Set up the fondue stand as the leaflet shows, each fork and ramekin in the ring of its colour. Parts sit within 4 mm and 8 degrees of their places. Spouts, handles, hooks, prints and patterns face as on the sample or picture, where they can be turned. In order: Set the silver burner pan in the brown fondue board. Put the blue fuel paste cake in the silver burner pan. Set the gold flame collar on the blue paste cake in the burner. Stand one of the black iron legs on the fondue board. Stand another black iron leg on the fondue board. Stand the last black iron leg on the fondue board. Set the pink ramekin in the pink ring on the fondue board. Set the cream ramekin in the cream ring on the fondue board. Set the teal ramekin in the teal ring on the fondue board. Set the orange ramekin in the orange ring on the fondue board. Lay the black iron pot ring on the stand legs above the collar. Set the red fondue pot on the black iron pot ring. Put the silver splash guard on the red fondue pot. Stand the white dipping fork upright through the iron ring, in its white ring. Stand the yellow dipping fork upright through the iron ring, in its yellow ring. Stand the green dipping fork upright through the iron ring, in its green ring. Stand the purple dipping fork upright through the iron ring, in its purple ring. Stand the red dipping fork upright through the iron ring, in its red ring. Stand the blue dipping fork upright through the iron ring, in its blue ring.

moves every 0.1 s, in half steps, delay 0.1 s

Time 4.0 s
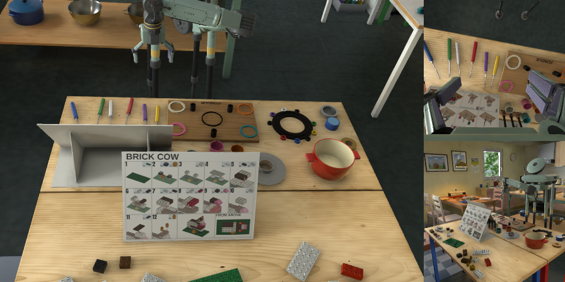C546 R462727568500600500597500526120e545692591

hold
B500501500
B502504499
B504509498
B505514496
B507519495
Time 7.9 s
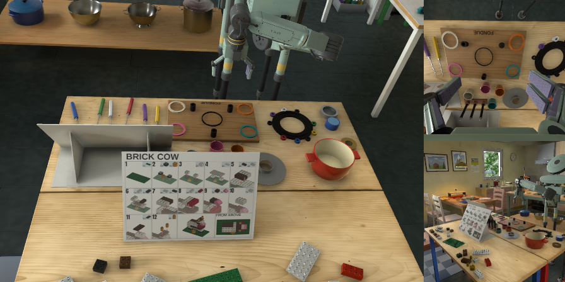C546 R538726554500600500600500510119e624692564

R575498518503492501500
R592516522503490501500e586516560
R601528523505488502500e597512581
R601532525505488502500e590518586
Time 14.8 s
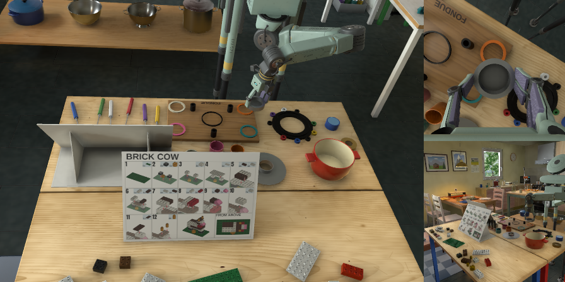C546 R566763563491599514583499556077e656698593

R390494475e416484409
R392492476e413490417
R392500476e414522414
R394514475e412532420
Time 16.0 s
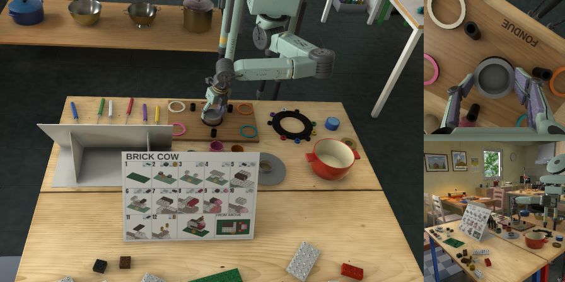C546 R525776554490599514583500556077e620706556

hold
R502504499
R504510500503500501500
R504514500
R502514499500500500500
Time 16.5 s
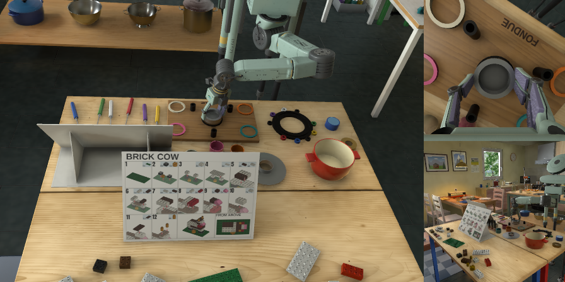C546 R525777554490598515583500556077e620707556

R500510500
hold
hold
R500496500
R500488500503500501500
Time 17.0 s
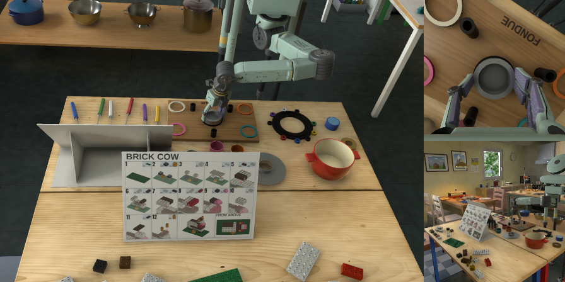C546 R525779554490598515583500556077e621708556

R500482500508500503500
R499482498510500504500
R499488498
hold
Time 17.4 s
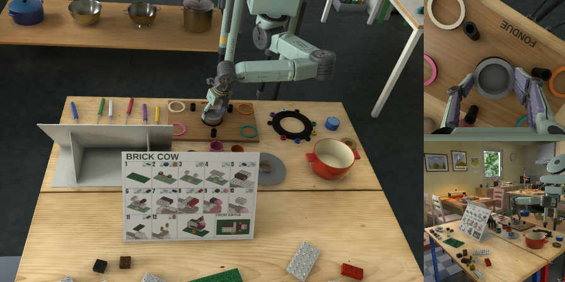C546 R525776554488597520583499556077e622709557

hold
hold
R500504500
R501510502
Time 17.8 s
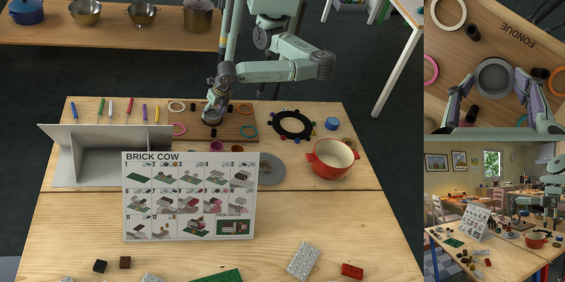C546 R525776554488597520583499556077e622709557

R501512502
R500512500
R500512500
R500512500
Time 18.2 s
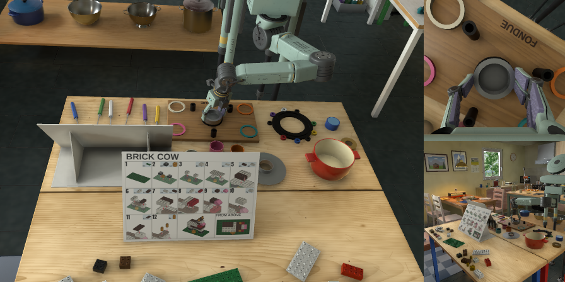C546 R525778554488597520583499556077e622710556

hold
hold
hold
R500500500500500500519
hold
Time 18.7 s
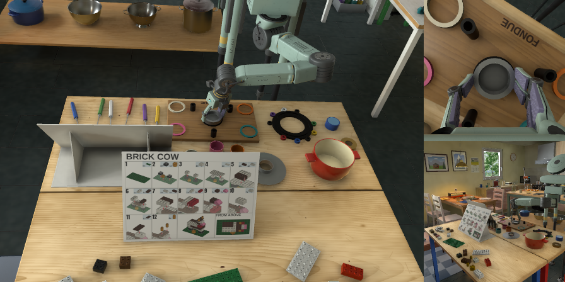C546 R525779554488597520583499556077e621710556

hold
hold
hold
hold
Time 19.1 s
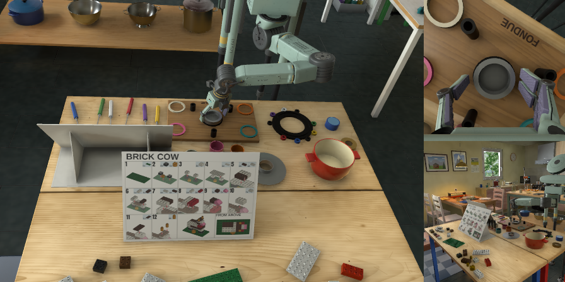C546 R525779554488597520583499556096e621710556

R500488500
R500468500
R511444500500498500500
R529428501497496499500
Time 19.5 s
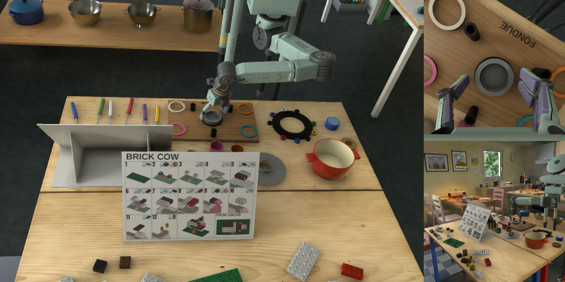C546 R526773554488597520583499556096e622708557

R555430503497494497500
R583448506496494495500
R604468506498494494500
R615482506498496496500
